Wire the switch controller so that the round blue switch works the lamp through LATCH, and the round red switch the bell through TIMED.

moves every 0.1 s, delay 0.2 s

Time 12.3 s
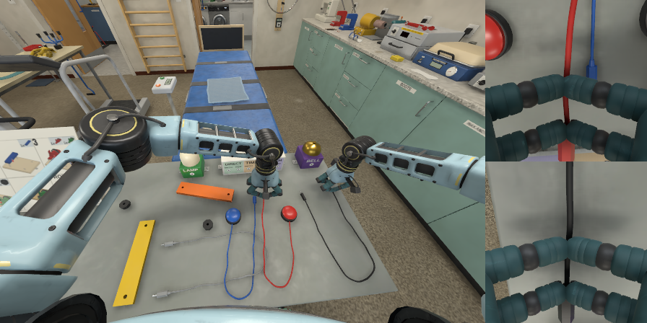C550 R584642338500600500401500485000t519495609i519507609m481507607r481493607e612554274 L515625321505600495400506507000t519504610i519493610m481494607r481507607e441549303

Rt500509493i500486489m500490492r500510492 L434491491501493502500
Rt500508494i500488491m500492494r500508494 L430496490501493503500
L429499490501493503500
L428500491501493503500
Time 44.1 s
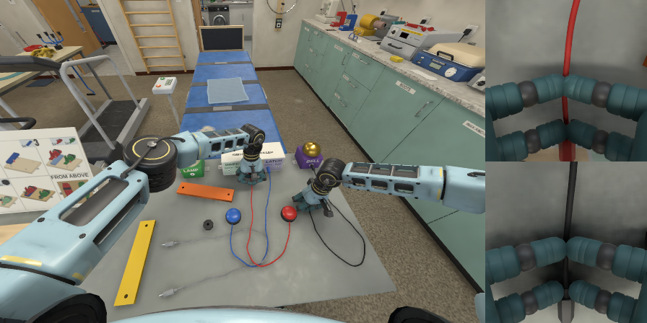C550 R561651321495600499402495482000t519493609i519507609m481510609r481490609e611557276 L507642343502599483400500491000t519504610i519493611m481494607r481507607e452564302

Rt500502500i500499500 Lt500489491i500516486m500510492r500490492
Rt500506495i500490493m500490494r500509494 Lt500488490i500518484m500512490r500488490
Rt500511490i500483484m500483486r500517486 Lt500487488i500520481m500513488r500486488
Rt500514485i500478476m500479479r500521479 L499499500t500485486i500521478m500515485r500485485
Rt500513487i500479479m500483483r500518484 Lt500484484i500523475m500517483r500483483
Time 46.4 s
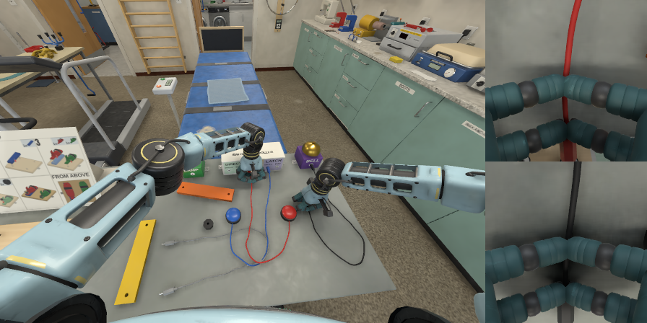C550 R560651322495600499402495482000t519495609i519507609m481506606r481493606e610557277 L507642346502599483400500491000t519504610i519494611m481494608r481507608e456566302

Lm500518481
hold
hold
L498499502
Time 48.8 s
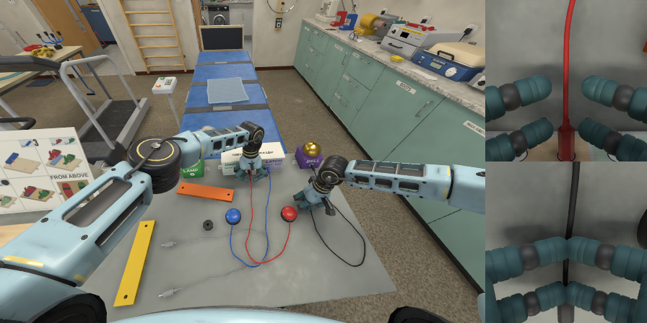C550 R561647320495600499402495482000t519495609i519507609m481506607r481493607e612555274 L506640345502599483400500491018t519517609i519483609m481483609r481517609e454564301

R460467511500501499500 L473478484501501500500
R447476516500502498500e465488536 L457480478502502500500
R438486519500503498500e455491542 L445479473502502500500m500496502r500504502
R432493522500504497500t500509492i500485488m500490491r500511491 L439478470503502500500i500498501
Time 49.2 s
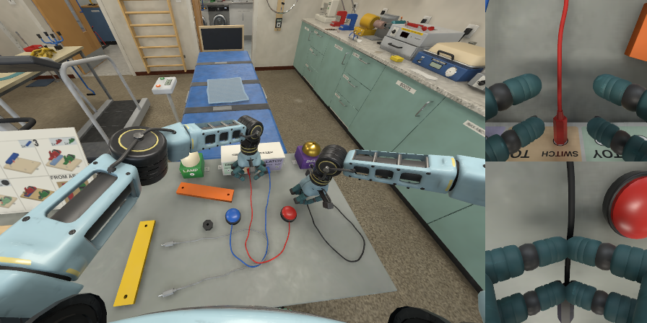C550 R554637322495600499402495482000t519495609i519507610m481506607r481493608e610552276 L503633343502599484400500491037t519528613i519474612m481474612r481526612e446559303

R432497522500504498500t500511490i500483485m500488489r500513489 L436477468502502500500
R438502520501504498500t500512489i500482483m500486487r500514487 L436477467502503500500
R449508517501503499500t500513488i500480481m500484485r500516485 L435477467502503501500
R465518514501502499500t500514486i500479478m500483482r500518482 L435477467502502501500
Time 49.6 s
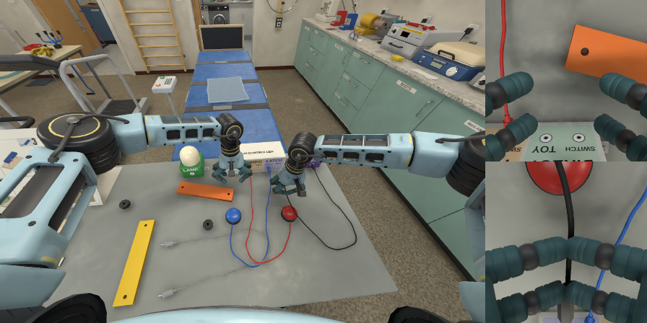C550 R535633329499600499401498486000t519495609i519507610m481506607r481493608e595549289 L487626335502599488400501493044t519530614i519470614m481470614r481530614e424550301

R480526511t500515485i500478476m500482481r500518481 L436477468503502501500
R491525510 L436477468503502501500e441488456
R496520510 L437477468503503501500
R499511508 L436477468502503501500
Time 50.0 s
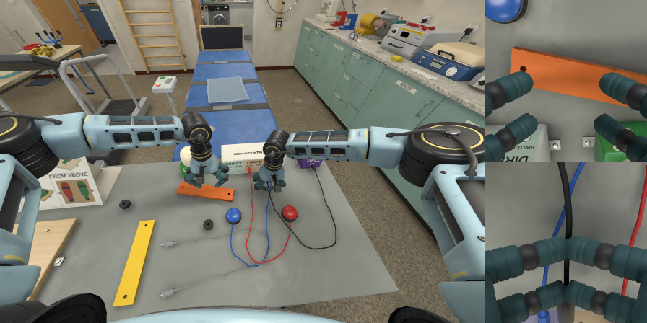C550 R522637334500600499401500489000t519495609i519506609m481506607r481493607e582552296 L467619325501600492400501496044t519530614i519470614m481470614r481530614e403545291

Rt500513488i500481481m500485485r500515485 L436478468502503501500
Rt500511491i500484486m500488490r500512490 L436478468502502501500
Rt500508494i500488490m500492494r500508494 L437478469502502501500
L441479470502502501500
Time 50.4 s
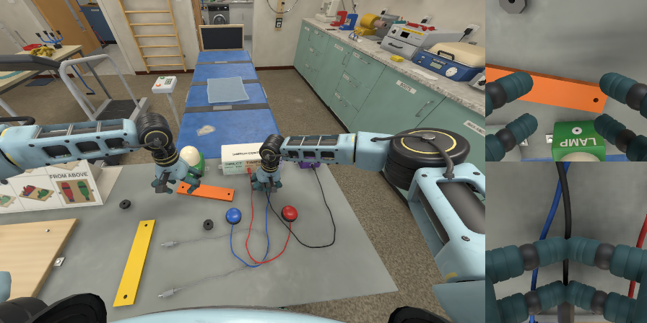C550 R521642337500600499401500489000t519495609i519506609m481506607r481493607e579556297 L448612316501600496400501498044t519530614i519470614m481470614r481530614e385544275

L446481473502502501500
L456485478502502501500
L467488483
L479493489
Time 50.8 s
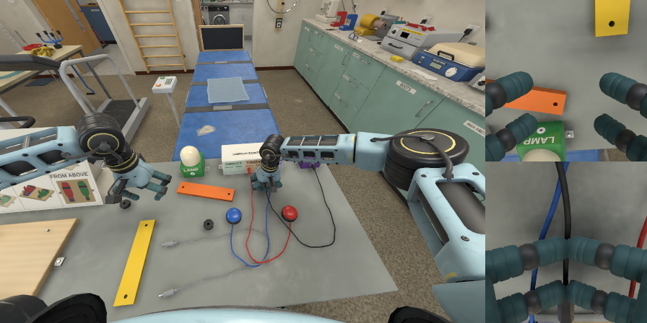C550 R521642337500600500401500489000t519495609i519507610m481506608r481493608e579556297 L429606307501600499400501501044t519530614i519470614m481470614r481530614e375549254

L489496494
L496498497
hold
hold
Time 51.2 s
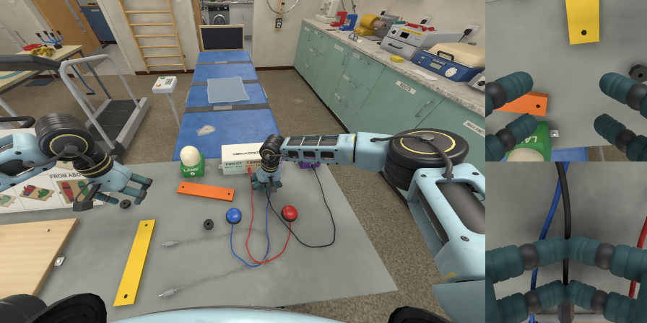C550 R521642337500600500401500489000t519495609i519507610m481506608r481493608e579556298 L421603303501600500400501502044t519530614i519470614m481470614r481530614e372553244

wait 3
L502499499
R502500499 L503499499
hold
hold
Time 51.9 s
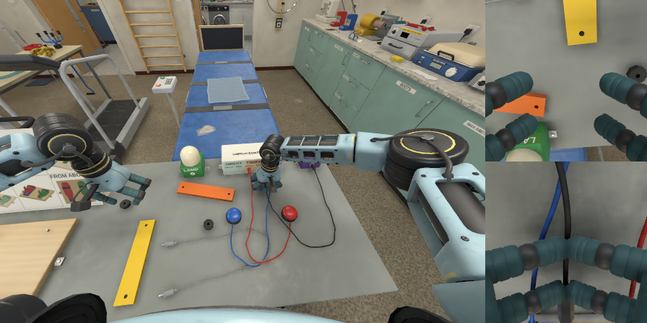C550 R521642337500600500401500489000t519495609i519507610m481506608r481493608e579556297 L420603303500600500400500502044t519530614i519470614m481470614r481530614e372553244

hold
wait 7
R495497505496500500500
R490496509493500499500
R488495512491500499500
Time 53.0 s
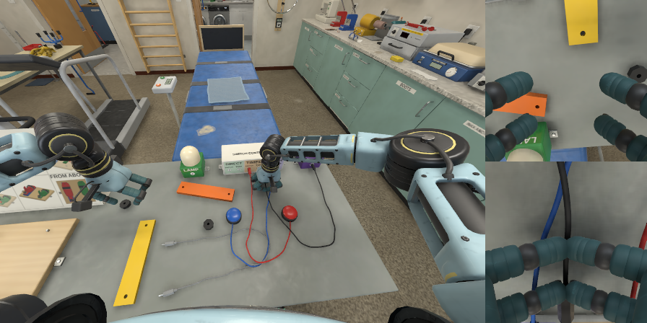C550 R521642337500600500401500489000t519495609i519507610m481506608r481493608e579556297 L421603303500600500400500502044t519530614i519470614m481470614r481530614e372552244

R490496511493500499500 L500500499
R494497510
R497498508
R499498507
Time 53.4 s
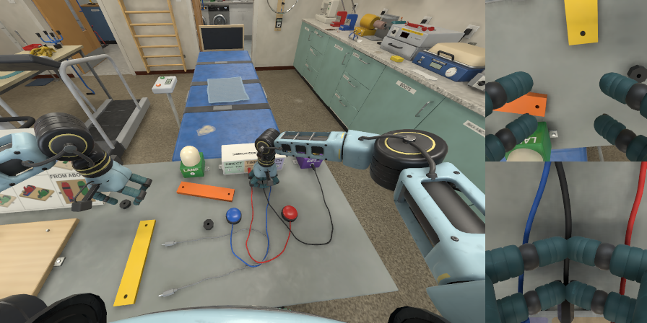C550 R518641340501600492401500489000t519495609i519507610m481506608r481493608e573558299 L421603303500600500400500502044t519530614i519470614m481470614r481530614e372552244

R500499506
R500499506
R500500505
hold
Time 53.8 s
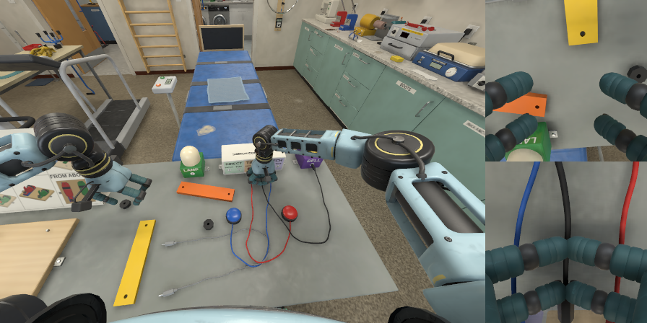C550 R517641343501600490401500489000t519495609i519507610m481506608r481493608e570559300 L421603303500600500400500502044t519530614i519470614m481470614r481530614e372552244

hold
R501499500
Rt500510492i500485488m500489491r500511491
Rt500511491i500483486m500487489r500513489
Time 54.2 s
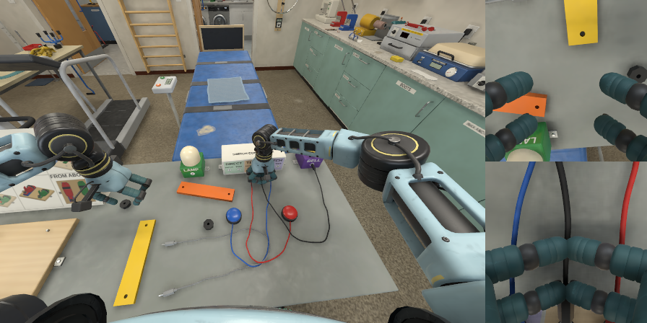C550 R517641344501600490401500489000t519495609i519507610m481506608r481493608e569559300 L421603303500600500400500502044t519530614i519470614m481470614r481530614e372552244

Rt500512489i500482482m500486486r500514486
Rt500514487i500479479m500483483r500517483
R500499502t500515485i500478476m500482480r500518480
R500499505
R500499507
R500499508
R500500507
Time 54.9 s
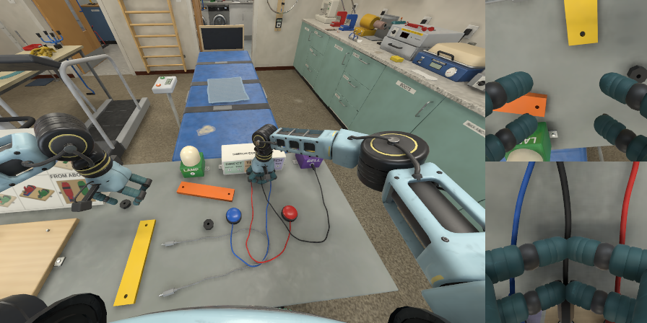C550 R517641345501600490401500489000t519495609i519506610m481506608r481493608e568560300 L421603303500600500400500502044t519530614i519470614m481470614r481530614e372552244

R500499508
hold
hold
hold
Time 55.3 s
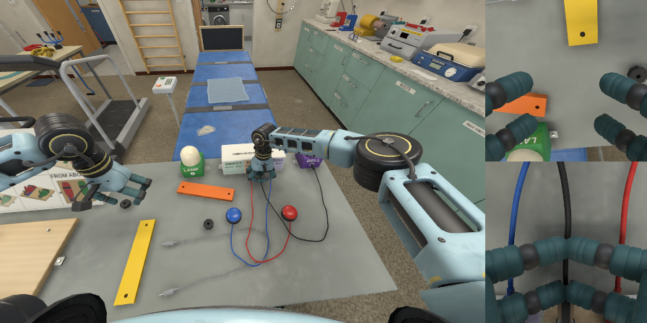C550 R517641347501600490401500489000t519495609i519506610m481506608r481493608e566560301 L421603303500600500400500502044t519530614i519470614m481470614r481530614e372552245

Rr500518481
hold
hold
R501499501
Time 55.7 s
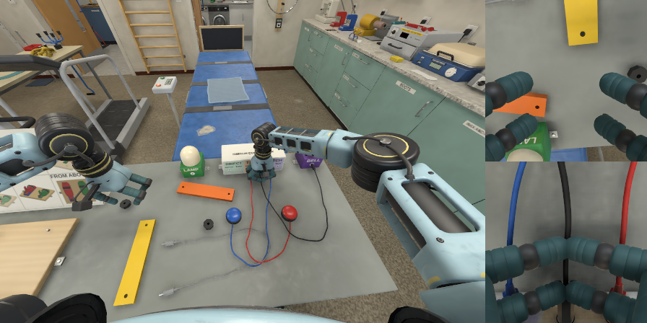C550 R517641347501600490401500489000t519495609i519506610m481506608r481493608e566561300 L421603303500600500400500502044t519530614i519470614m481470614r481530614e372552244

R501499500i500478477m500482481
Rt500509490i500484484m500487487r500513487
Rt500498496i500498494m500500496r500501496
Rt500489500i500509499m500510501r500491501
Rt500488500i500512500m500511501r500489501
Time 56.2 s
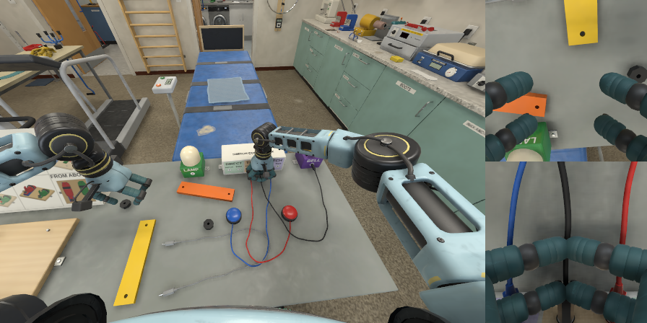C550 R517641347501600491401500489000t519495609i519506609m481506608r481493608e566560300 L421603303500600500400500502044t519530614i519470614m481470614r481530614e372552244

Rt500490502m500512503r500488503
R501499498t500496501m500506502r500494502
Ri500502501m500502501r500498501
R501498498r500501500
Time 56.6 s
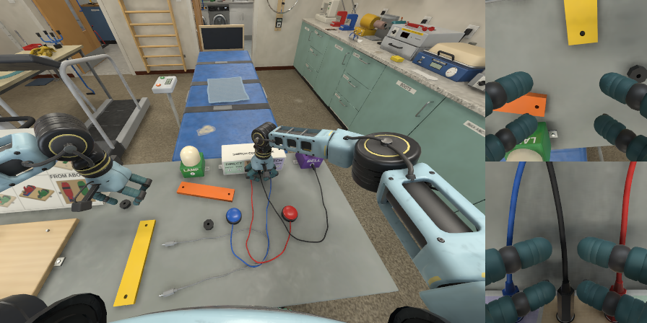C550 R517641347501600491401500489017t519483609i519516609m481517609r481483609e566560300 L421603303500600500400500502044t519530614i519470614m481470614r481530614e372552244

R501495498
R501489498
R501481496
R504475493t500494500i500506500m500506500r500494500
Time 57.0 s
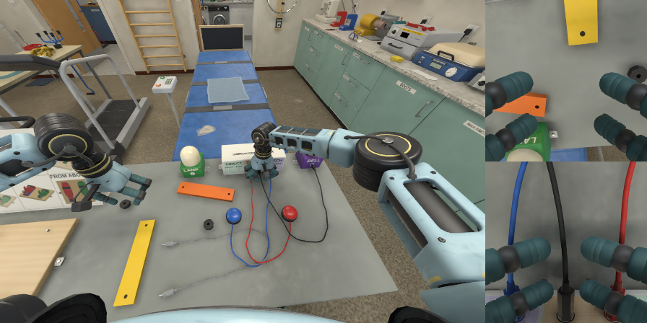C550 R517640347501600491401500489018t519483609i519517609m481518609r481483609e566560300 L421603303500600500400500502044t519530614i519470614m481470614r481530614e372552244

R514473485t500487505i500513505m500513505r500487505
R527475477501501501500
R541475469501502501500
R551473462502503501500
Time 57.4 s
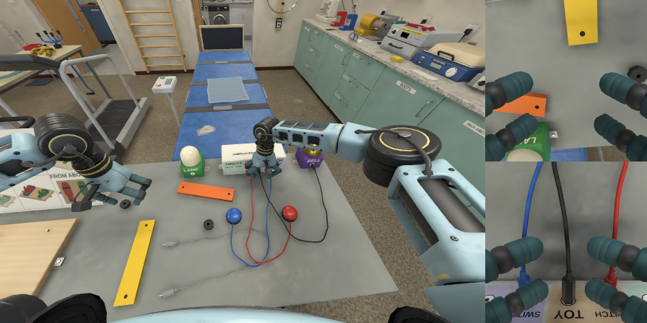C550 R519633345501600491401500489033t519475612i519524612m481524612r481476611e570556300 L421603303500600500400500502044t519530614i519470614m481470614r481530614e372552244

R557472457502504500500
R560471455502504500500e565477461
R560471454502504500500
R560470454501504500500
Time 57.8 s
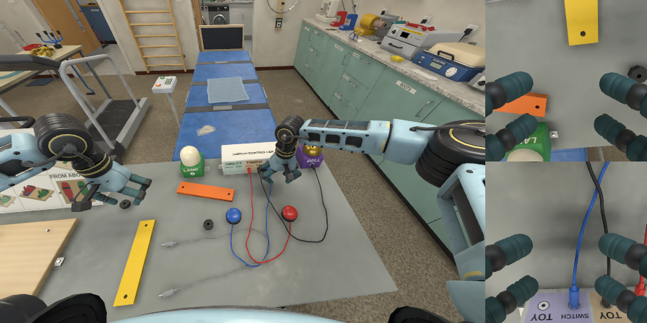C550 R533625334500600494400500492044t519470614i519530614m481530614r481470614e589549293 L421603303500600500400500502044t519530614i519470614m481470614r481530614e372552244

R560471454501504500500
R560471454501504500500
R561471455502503499500
R560472455502503499500
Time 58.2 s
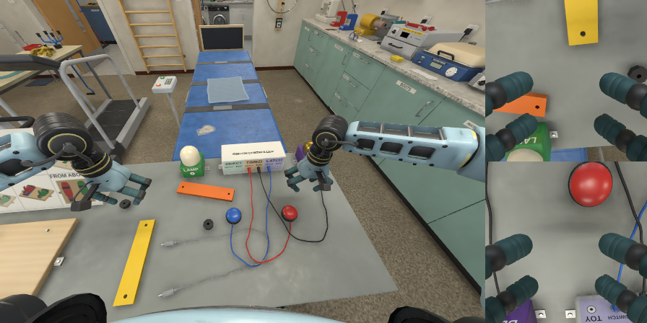C550 R552616321499600497400499496044t519470614i519530614m481530614r481470614e608543278 L421602303500600500400500502044t519530614i519470614m481470614r481530614e372552244

R557473457501503499500
R552475460501503499500
R543479467501503499500
R533484474
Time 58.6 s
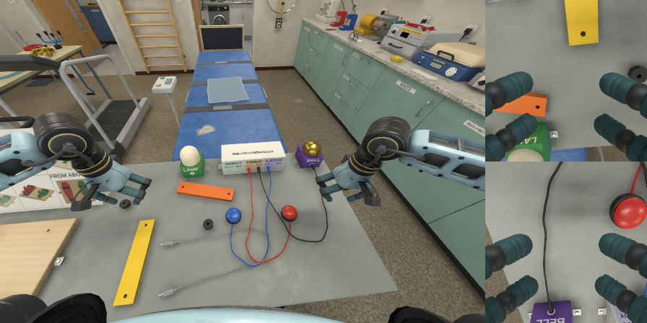C550 R570607308499600500400499499044t519470614i519530614m481530614r481470614e622546256 L420602303500600500400500502044t519530614i519470614m481470614r481530614e372552244

R521490483
R511495491
hold
hold
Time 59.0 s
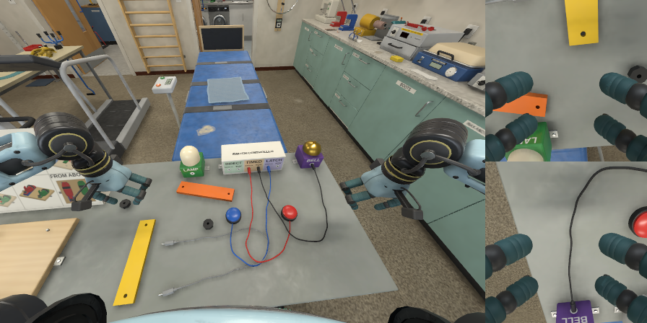C550 R580603301500600501400500502044t519470614i519530614m481530614r481470614e626552240 L420602303500600500400500502044t519530614i519470614m481470614r481530614e372552245

hold
hold
B500501504
B499506516
B498514533
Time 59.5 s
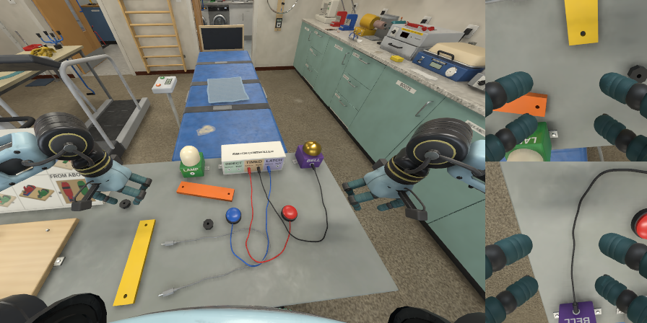C550 R580602300500600500400500502044t519470614i519530614m481530614r481470614e626552239 L420602303500600500400500502044t519530614i519470614m481470614r481530614e372552244

B496521549
B495526561
B495529569
B495530571
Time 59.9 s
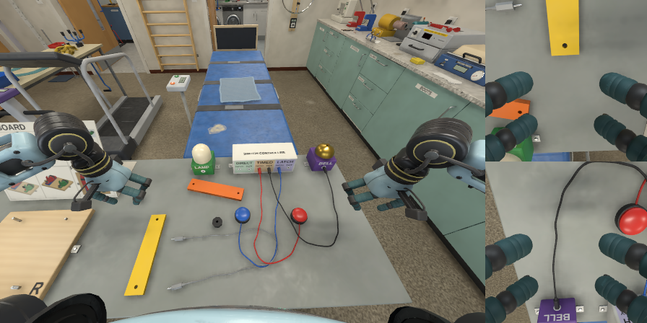C550 R580603300500600500400500502044t519470614i519530614m481530614r481470614e625552239 L420602303500600500400500502044t519530614i519470614m481470614r481530614e370552244

B495529569
B495526561
B496521550
B497514534
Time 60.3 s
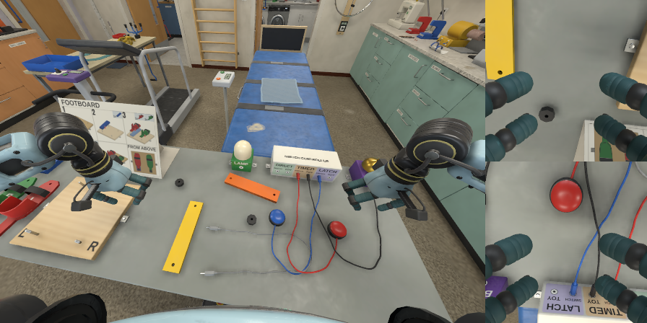C550 R580602300500600500400500502044t519470614i519530614m481530614r481470614e627552239 L421602303500600500400500502044t519530614i519470614m481470614r481530614e372552244

B499507517
hold
hold
hold
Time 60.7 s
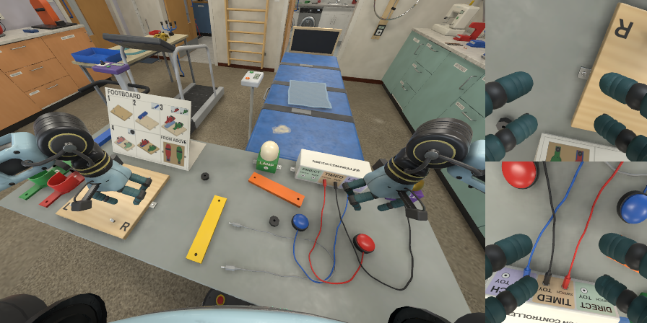C550 R581602300501600500400501502044t519470614i519530614m481530614r481470614e628552239 L421603303501600500400501502044t519530614i519470614m481470614r481530614e373552245

hold
hold
R486505498500493500500t500507495i500494495m500493495r500507495
R472511499500484500500t500509495i500491495m500491495r500509495
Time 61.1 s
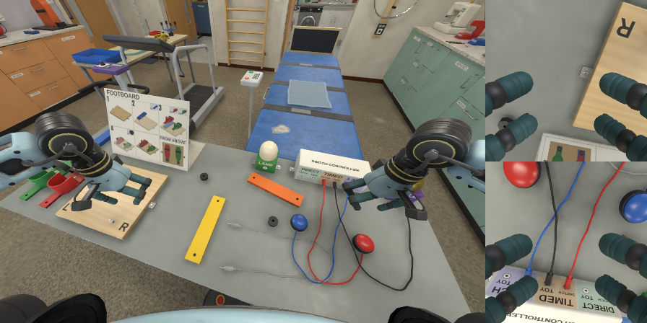C550 R580602300500600500400500502044t519470614i519530614m481530614r481470614e626552239 L420602303500600500400500502044t519530614i519470614m481470614r481530614e372552244

R455518498500475500500t500509496
R443522498500468500500t500508499i500492498m500492498r500508498
R436525497500465500500t500503498i500496497m500496497r500505497
R433527497500463501500t500508495i500488493m500488493r500512493e478485561
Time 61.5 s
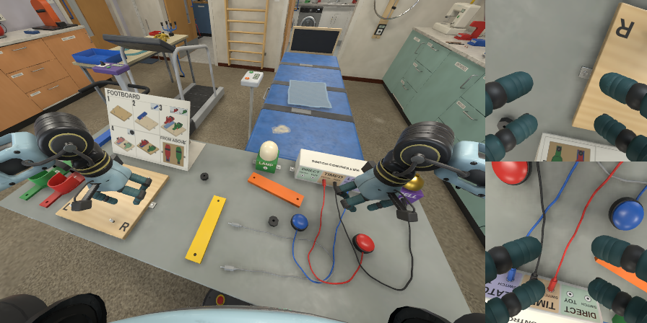C550 R574605300500600500401500489029t519478610i519523610m481523610r481477610e626550244 L420602303500600500400500502044t519530614i519470614m481470614r481530614e372552245

R432527497500462501500t500503498i500495498m500496498r500504498
R432527497500462501500t500507497i500490495m500490495r500509496
R432527497500462501500t500498503i500503504m500503504r500497504
R431527497500462502500i500504503m500503503
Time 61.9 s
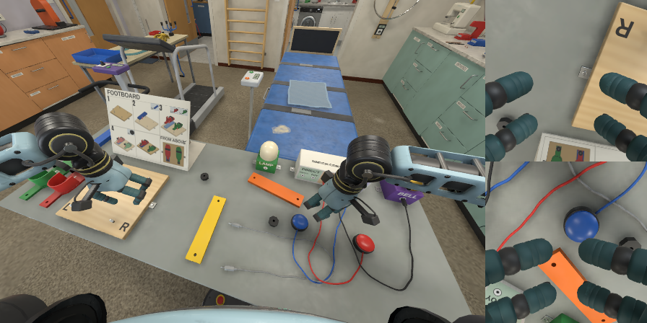C550 R555613300501600500412501453013t519485606i519514606m481514606r481486605e620546262 L421603303500600500400500502044t519530614i519470614m481470614r481530614e372552244

R431527496500461502500t500496503e445504557
R431527496500461502500e440507552
R432528496501462501500
R434529497501464501500
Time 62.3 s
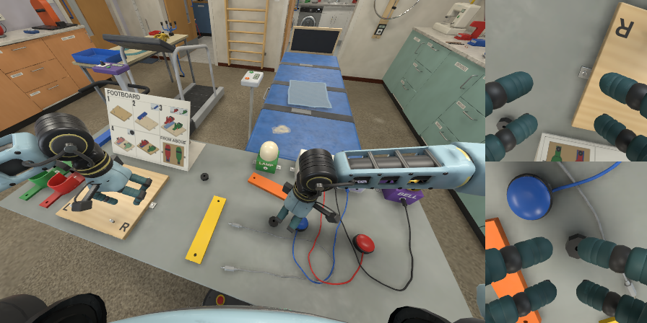C550 R534622299501600499437500422016t519483609i519516608m481516608r481484609e605546282 L421603303500600500400500502044t519530614i519470614m481470614r481530614e372552244

R439529497501473502500
R446529497500483502500
R457526497
R468521498
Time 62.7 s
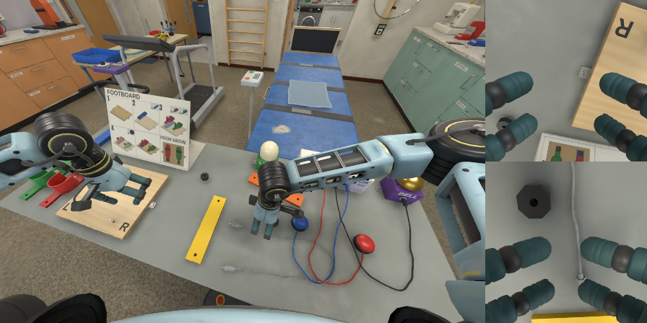C550 R514630298501600500470500404018t519483609i519517609m481517609r481483609e585549295 L421602303500600500400500502044t519530614i519470614m481470614r481530614e372552244

R481514499501499501500
R491507499
hold
hold
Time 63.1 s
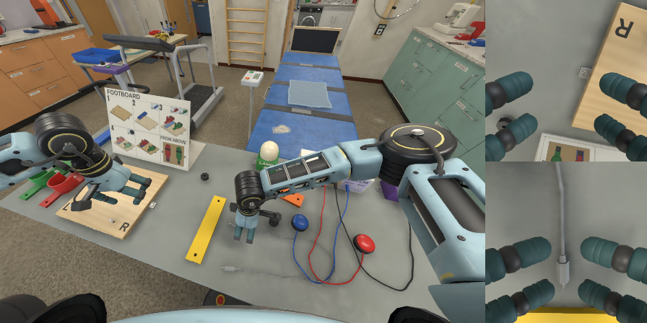C550 R502638297500600499477499403018t519483609i519517609m481517609r481483609e573555299 L421602303500600500400500502044t519530614i519470614m481470614r481530614e372552244

hold
R502510501
R503519502
R503524502
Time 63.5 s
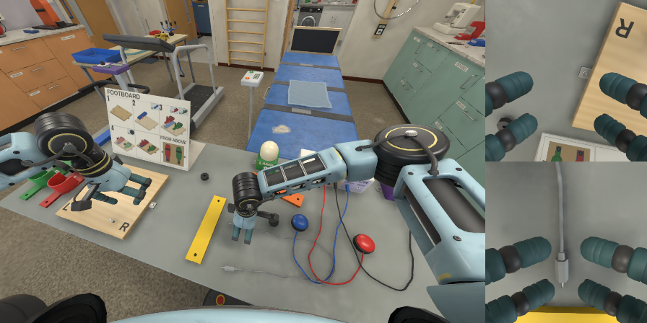C550 R501638298500600500477500403018t519483609i519517609m481517609r481483609e572555299 L421602303500600500400500502044t519530614i519470614m481470614r481530614e372552244

R503523502
R502519501
R501516500
R501514500
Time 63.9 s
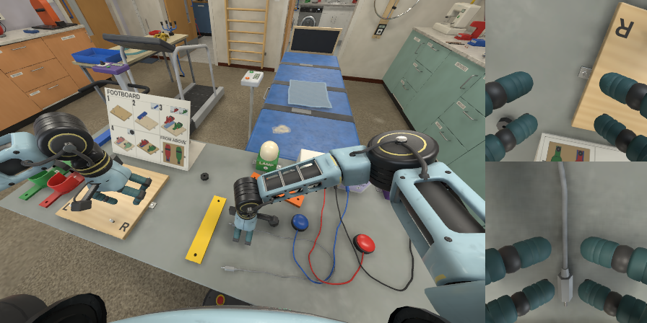C550 R502645298500600500477500403018t519483609i519517609m481517609r481483609e572559299 L421602303500600500400500502044t519530614i519470614m481470614r481530614e372552244

R501513499e497505500
Re498503500
hold
hold
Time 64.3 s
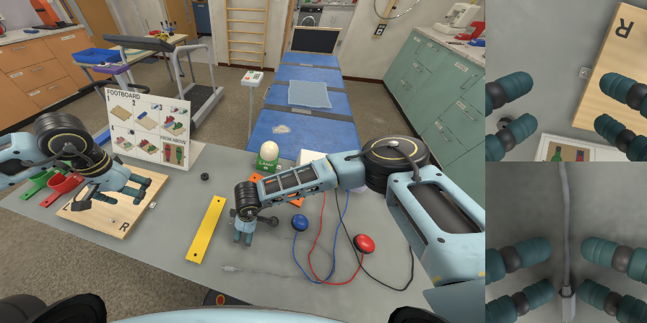C550 R502650299500600500477500403017t519483609i519517609m481517609r481484609e571561299 L421602303500600500400500502044t519530614i519470614m481470614r481530614e372552244

Rt500504501i500496501m500496501r500504501
hold
Rt500504501i500496501m500496501r500504501
R501503499t500504501i500496501m500496501r500504501
Rt500505500i500496500m500496500r500505500
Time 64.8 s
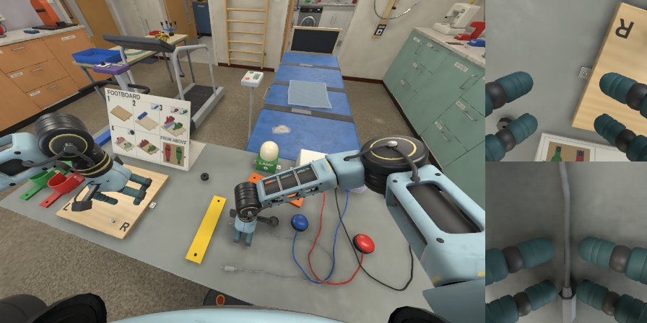C550 R502650299500600500477500403012t519486609i519515609m481514609r481486609e571561299 L421603303500600500400500502044t519530614i519470614m481470614r481530614e372552244

Ri500496501m500496501
Rt500504501i500496501m500501501r500499501
Rt500504501i500496501r500498501
Rt500504501i500496501
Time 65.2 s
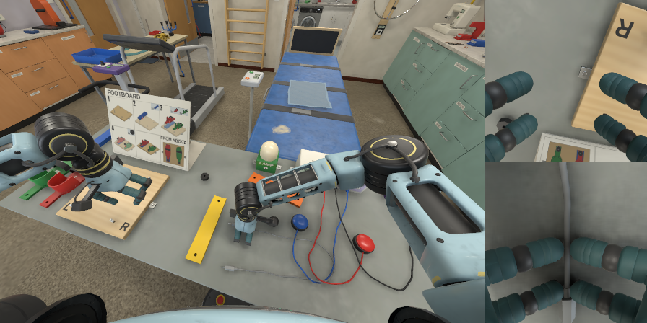C550 R502650299500600500477500403002t519492608i519510608m481510608r481491608e571561299 L421603303500600500400500502044t519530614i519470614m481470614r481530614e372552244

Rt500504501i500496501
Rt500505500i500495500
Rt500502500i500499500
Rt500506495i500491493m500490494r500509494
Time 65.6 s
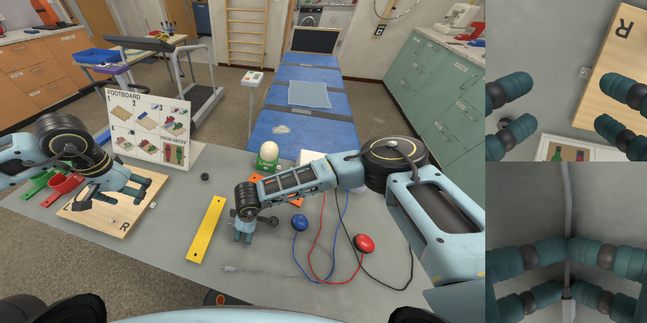C550 R502650299500600500477500403000t519495609i519508609m481511609r481489609e571561300 L421603303500600500400500502044t519530614i519470614m481470614r481530614e372552244

Rt500511489i500483484m500482485r500517485
Rt500514485i500478477m500479479r500521479
Rt500514487i500479479m500482482r500518482
Rt500512489i500481483m500486488r500515488
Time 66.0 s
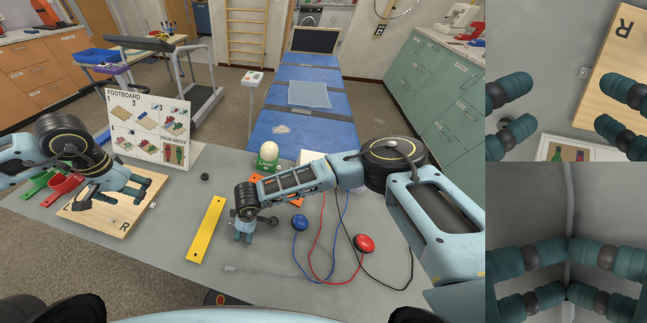C550 R502650299500600500477500403000t519495608i519508608m481507607r481493607e570561299 L421603303500600500400500502044t519530614i519470614m481470614r481530614e372552244

Ri500481482m500486487r500515487
Rt500513488i500480481m500485486
Rr500516486
Ri500479480m500484485r500516485
Rt500514487i500479479
Rm500484484r500517484
R501501499
R501499499
R501496499
R501492499
R500487499t500513488i500480481m500485486r500516486
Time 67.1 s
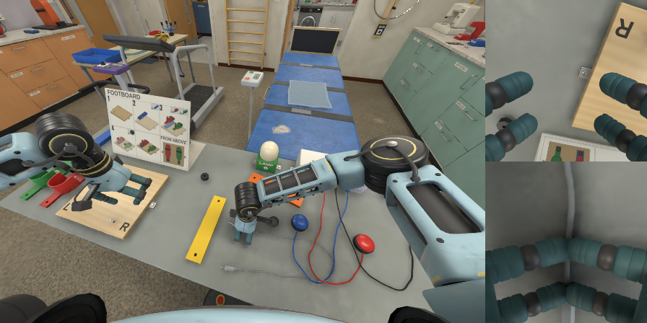C550 R502650299500600500477500403000t519496608i519507608m481506606r481494606e571561299 L421603303500600500400500502044t519530614i519470614m481470614r481530614e372552244

R500483499t500511490i500483485m500488489r500513489
R502477499500504500500t500508493i500486489m500491493r500509493
R506467499500510500500t500507495i500488492m500493495r500507495
R510455500500517500500e517475498
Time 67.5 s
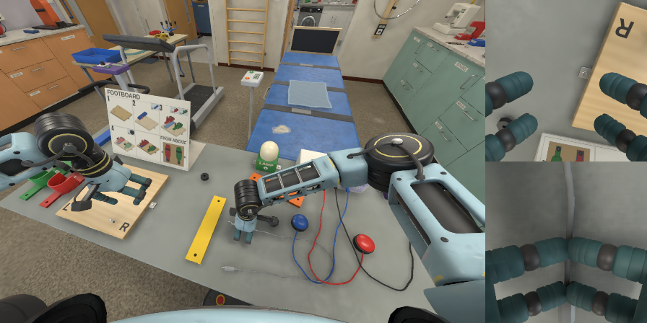C550 R502646299500600500477500403000t519496608i519508609m481507607r481494607e571560299 L421603303500600500400500502044t519530614i519470614m481470614r481530614e372552244

R514443500500523500500t500508493i500487490m500492493r500508493e522469494
R516438501500527500500t500510492i500485488m500489491r500511491e523467492 Le500500501
R517439504500530500500t500511490i500483485m500487489r500513489
R517448509500534500500t500513489i500481483m500485487r500515487
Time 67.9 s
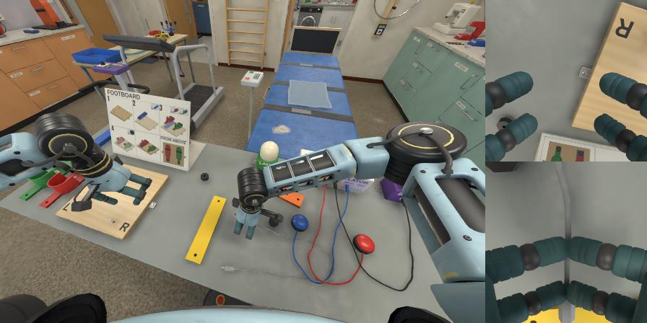C550 R504632299500600500461500408000t519495609i519507609m481507607r481493607e576553299 L421602303500600500400500502044t519530614i519470614m481470614r481530614e372552244

R517462517499539499500t500514487i500480480m500484484r500516484
R517478525499544499500t500515486i500478478m500482482r500518482
R517490532499547500500i500478477
R517499536500548500500
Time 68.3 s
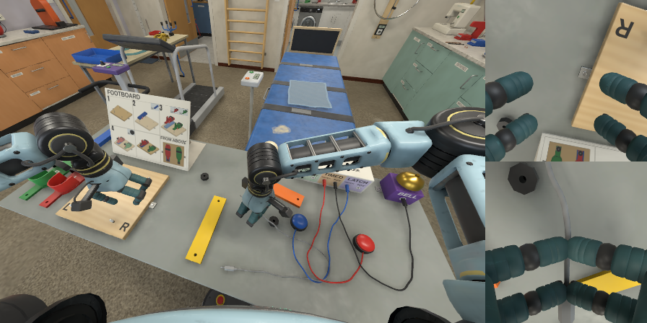C550 R509617302500600501430500428000t519495609i519507609m481507607r481493607e583545296 L421603303500600500400500502044t519530614i519470614m481470614r481530614e372552244

R517504538500549500500
R517506538500549499500
R516508538500548500500e501504500
R512512533500543500500e489484502
